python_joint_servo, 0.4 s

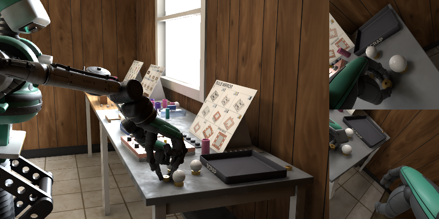R joints 44 104 -48 125 79 -40 24, 439 -368 913, 0 0 -100, 99 17 0, 43, tips 15 18 124, 24 76 126, 6 76 125, -10 40 66, -21 39 60. L joints 86 -1 -105 76 43 -77 101, 520 -116 777, 0 -1 -100, -98 -18 0, 17, tips 15 -30 124, 24 -62 125, 6 -61 125, -10 -40 61, -21 -40 55. Torso joints 226. Base. Camera 189 -1207 1222, 28 94 -19, 96 -29 -1
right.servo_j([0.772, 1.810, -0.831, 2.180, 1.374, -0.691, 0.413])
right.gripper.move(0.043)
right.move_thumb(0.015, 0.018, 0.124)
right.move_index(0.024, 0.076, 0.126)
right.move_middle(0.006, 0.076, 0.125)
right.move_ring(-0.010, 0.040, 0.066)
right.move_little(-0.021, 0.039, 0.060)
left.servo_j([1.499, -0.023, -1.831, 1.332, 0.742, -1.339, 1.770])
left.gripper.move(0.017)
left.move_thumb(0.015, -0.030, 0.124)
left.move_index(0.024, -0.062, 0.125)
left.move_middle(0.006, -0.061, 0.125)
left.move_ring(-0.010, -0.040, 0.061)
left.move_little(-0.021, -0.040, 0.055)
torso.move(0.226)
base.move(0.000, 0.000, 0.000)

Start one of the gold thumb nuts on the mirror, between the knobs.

right.move_thumb(0.015, 0.017, 0.125)
right.move_middle(0.006, 0.076, 0.126)
right.move_ring(-0.010, 0.040, 0.065)
left.servo_j([1.506, -0.019, -1.823, 1.342, 0.748, -1.348, 1.766])
left.gripper.move(0.002)
left.move_thumb(0.016, -0.045, 0.120)
left.move_index(0.023, -0.054, 0.123)
left.move_middle(0.006, -0.056, 0.122)
left.move_ring(-0.010, -0.041, 0.058)
left.move_little(-0.021, -0.040, 0.052)
